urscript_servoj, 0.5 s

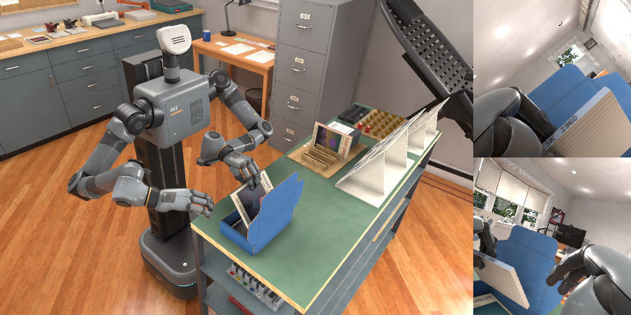R joints -6 51 26 126 96 -61 -5, 508 -293 1055, 25 57 -78, 79 35 50, 62, tips 17 7 123, 27 86 125, 6 86 124, -16 86 121. L joints 50 20 -68 112 -25 -93 79, 544 -88 1032, 66 -1 -75, -75 2 -66, 3, tips 17 -35 123, 24 -56 125, 6 -54 124, -13 -52 121. Torso joints 622. Base. Camera 1074 -771 1786, -53 61 -59, 75 67 1
servoj([-0.0978, 0.8830, 0.4500, 2.2027, 1.6794, -1.0630, -0.0873]) # right
rq_move(90) # right
set_thumb([0.017, 0.007, 0.123]) # right
set_index([0.027, 0.086, 0.125]) # right
set_middle([0.006, 0.086, 0.124]) # right
set_ring([-0.016, 0.086, 0.121]) # right
servoj([0.8709, 0.3404, -1.1888, 1.9554, -0.4276, -1.6284, 1.3716]) # left
rq_move(246) # left
set_thumb([0.017, -0.035, 0.123]) # left
set_index([0.024, -0.056, 0.125]) # left
set_middle([0.006, -0.054, 0.124]) # left
set_ring([-0.013, -0.052, 0.121]) # left
set_torso([0.622])
set_base([0.000, 0.000, 0.0000])

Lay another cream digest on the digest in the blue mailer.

servoj([-0.0980, 0.8829, 0.4521, 2.2024, 1.6810, -1.0642, -0.0878]) # right
set_index([0.027, 0.085, 0.125]) # right
set_middle([0.006, 0.085, 0.125]) # right
servoj([0.8404, 0.4119, -1.3412, 1.8615, -0.6531, -1.4886, 1.5081]) # left
rq_move(255) # left
set_thumb([0.022, -0.072, 0.104]) # left
set_index([0.022, -0.030, 0.113]) # left
set_middle([0.006, -0.045, 0.120]) # left
set_ring([-0.012, -0.044, 0.117]) # left
set_base([0.000, 0.000, -0.0003])
